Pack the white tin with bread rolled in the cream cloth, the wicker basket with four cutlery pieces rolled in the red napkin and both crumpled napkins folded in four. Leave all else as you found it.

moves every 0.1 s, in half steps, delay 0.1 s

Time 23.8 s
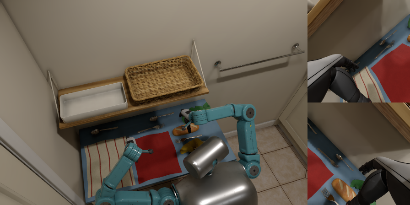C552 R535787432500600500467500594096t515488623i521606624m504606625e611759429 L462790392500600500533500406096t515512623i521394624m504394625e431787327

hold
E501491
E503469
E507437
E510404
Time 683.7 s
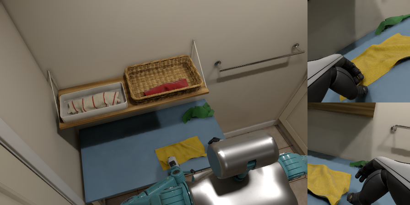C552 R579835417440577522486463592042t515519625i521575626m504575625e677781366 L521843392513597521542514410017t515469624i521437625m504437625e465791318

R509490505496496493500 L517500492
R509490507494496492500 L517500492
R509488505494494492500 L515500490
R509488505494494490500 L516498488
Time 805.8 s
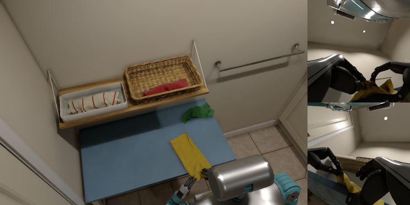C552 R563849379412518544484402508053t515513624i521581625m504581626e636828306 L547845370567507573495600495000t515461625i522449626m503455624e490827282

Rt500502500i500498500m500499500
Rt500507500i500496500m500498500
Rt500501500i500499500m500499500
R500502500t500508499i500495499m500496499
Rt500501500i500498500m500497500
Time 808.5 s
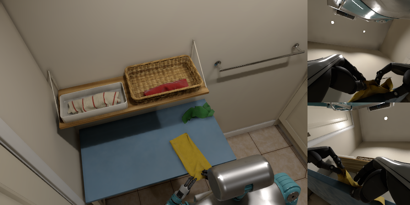C552 R563851379412518544484402508019t515531624i521564625m505565625e636829307 L547845370567507573495600495000t515461625i522449626m503455624e490827282

Rt500502500i500497500m500496500
R501502502t500506498i500496499m500498499
R504502501t501513495i500492497m500496498
R506502502t502519493i499488496m500494498
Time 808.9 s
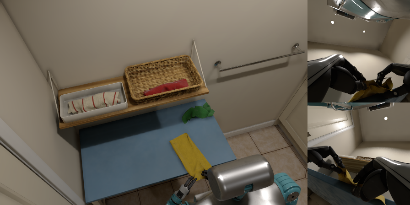C552 R563852379412518544484402508007t516538622i521559624m505561624e636829307 L547845370567507573495600495000t515461625i522449626m503455624e490827282

R508502502t501513495i499492497
R511502505t501508497i500493498m500497499
R515502506t501505499i500495499m500499500
R517502507t500501500i500497499 L498498499
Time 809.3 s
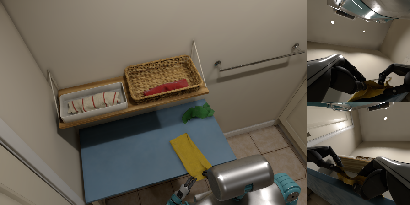C552 R565852380412517544484402508000t516544621i521557624m505557623e637829308 L547846370567508573495600495000t515461625i522449626m503455624e491827282

R517502507t500498501i500497500m500500501
R517502507t499497501i500498500e513500506
R513502504t499497502i500499500m500501501e513500506
R512502503t499497501
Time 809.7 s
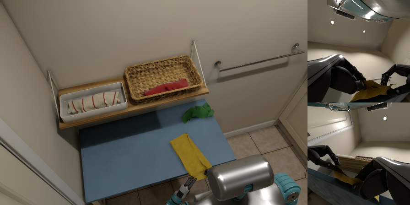C552 R568852381412518544484402508001t516541622i521557625m505557624e639829308 L547845370567507573495600495000t515461625i522449626m503455624e490827282

R511500505t500498501
R510500507i500501500
R509500505t500498501
R509500505
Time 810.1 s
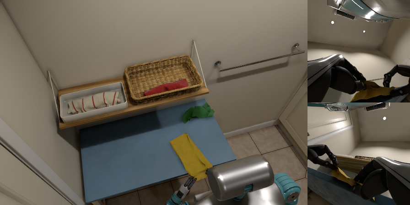C552 R571852382412518544484402508005t515538624i521557624m505558625e640829309 L547845370567507573495600495000t515461625i522449626m503455624e490827282

R511500505
R509500507i500501501
R505502504
hold
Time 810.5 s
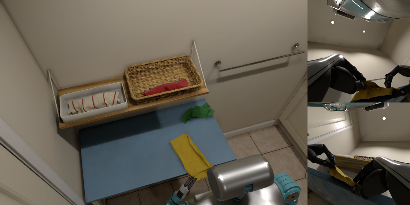C552 R572852383412518544484402508006t515537624i521558625m505558625e641829310 L547845370567507573495600495000t515461625i522449626m503455624e490827282

Ri500499500
hold
hold
hold
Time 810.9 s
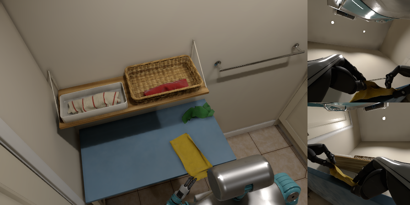C552 R573853383412518544484402508006t515537624i521558625m505558625e641829310 L547845370567507573495600495000t515461625i522449626m503455624e490827282

hold
hold
hold
hold
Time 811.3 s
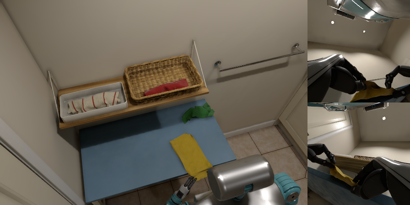C552 R573853383412518544484402508006t515537624i521557625m505558625e641829310 L547845370567507573495600495000t515461625i522449626m503455624e490827282

R502500501
Rt500502500i500497500m500498500
R504498499t500504500i500495500m500496500
R504498499t500504500i500495500
Rt500504500i500494500m500496500
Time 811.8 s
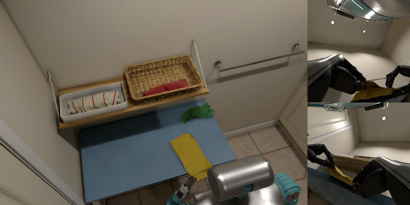C552 R573852383412518544484402508001t515539624i521554626m505555625e641829310 L547845370567507573495600495000t515461625i522449626m503455624e490827282

Rt500505500i500494499m500495500
Rt500506500i500493498
Rt500503499m500494499
Ri499497499m500493499
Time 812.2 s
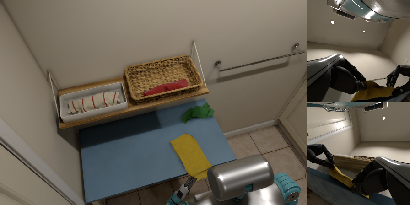C552 R573852383412518544484402508000t515538626i522552626m504553626e641829310 L547845370567507573495600495000t515461625i522449626m503455624e490827282

Rt501513496i499493498m500496498
Rt503528489i498484493m500493495
Rt505540480i497475487m501489492
Rt505542477i496474486m501486492
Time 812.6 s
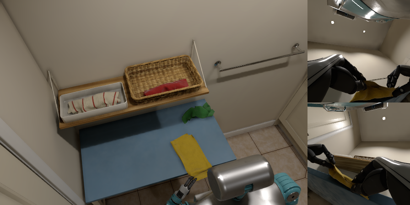C552 R573852383412517544485402508000t515540625i523550626m505553626e641829310 L547845370567507573495600495000t515461625i522449626m503455624e490827282

R500502500
R500502500500500500500
hold
Rm499484491
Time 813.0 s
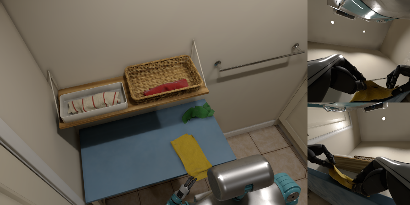C552 R573852383412517544485401508000t514541625i521552626m506554627e641829310 L547845370567507573495600495000t515461625i522449626m503455624e490827282

Ri497473485
hold
hold
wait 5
R502490501497502503500 L498492501497498497500
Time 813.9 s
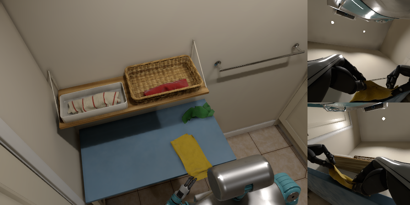C552 R573852383412517544485401508000t514542625i521552626m504554627e641829310 L547845370567507573495600495000t515461625i522449626m503455624e490827282

R502478499493504504500 L497484503491498493500
R502470499490504506500 L495478505490498491500
R501470498488502507500 L493478509490496491500
R500468500488504507500 L495478511490496491500
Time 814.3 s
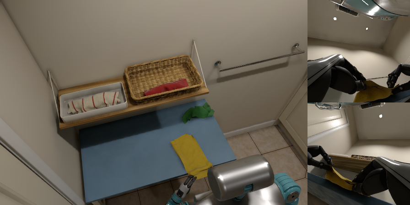C552 R573847383412517545489402515000t514542625i521551626m504554627e641827305 L546841372566509574500599488000t515461625i522449626m503455624e490827279

R500466500488504507500e509490475 L494476513488496492500
R500466500486504504500 L494476515486496492500
R498468499485504502500 L493476517483496493500
R498466501485504500500 L490476520483496493500
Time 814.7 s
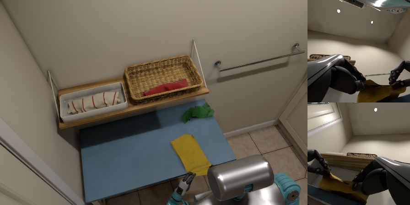C552 R573840383413519546492404525000t514543624i522552626m504554626e643825300 L545837375565513575506597478000t515461625i522449626m503455624e489826277

R495468505485504496500 L487476523481496493500
R492470512485504494500 L489478526481496493500
R490472522485504496500 L488478528481496495500i495529484
R486472527485504496500 L486480529481496495500
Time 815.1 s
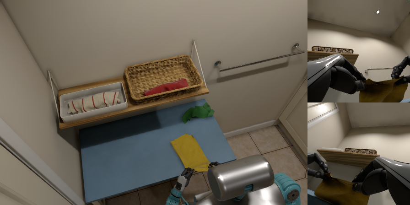C552 R572834386415527546490407536000t513544624i521550625m503554627e645823297 L543832380564520574511593465000t515461625i522449626m503455624e487825276

R485474531485504494500 L484482529483496495500
R485478533485504494500e525506530 L486484527484498498500
R485482533485502496500 L486486527484498498500
R485486533487502496500 L486488527484498498500
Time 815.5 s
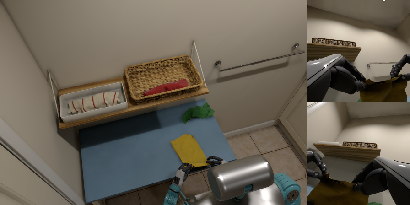C552 R568830392417535544487413547000t513544624i521549625m503554627e650824303 L539829386563528572514588454000t515461625i522449626m503455624e485824277

R485486533489502495500 L486490527486498498500
R487488532489502495500 L489492526487498501500
R488492528489502495500 L490494522487498501500
R493496517 L494496513
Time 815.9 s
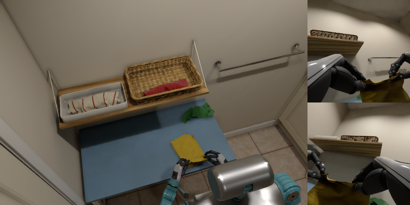C552 R566828399419542542485417554000t513544624i521549625m503554627e654826313 L537827391562535570515582446000t515461625i522449626m503455624e483824280

L497498503
hold
R500500500
hold
R500498500 L500498500
R500494500e497494497 L500494500
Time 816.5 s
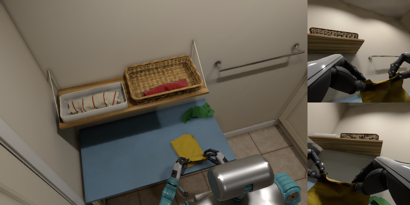C552 R565827400420542542485418555000t513544624i521549625m503554627e655826314 L537827392562535570516582445000t515461625i522449626m503455624e483824280

R500488500e493490494 L500488500
R500480500e490484491 L500480500e502482499
R501474498e490478491 L500474500e502476499
R500466500e490470491 L500468500e500468500
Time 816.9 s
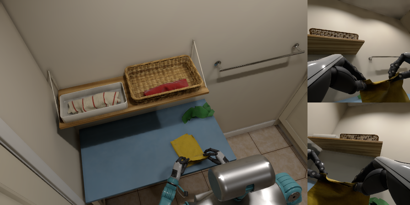C552 R565824400419542542485418555000t513544624i521549625m503554627e653823313 L537824392562535570516582445000t515461625i522449626m503455624e483821280

R500462500e490466491 L500462500e500462500
R500456500e493462494 L500456500e500458500
R500452500e499460498 L500450500e500456500
R500448500e502458501 L500448500e498456499
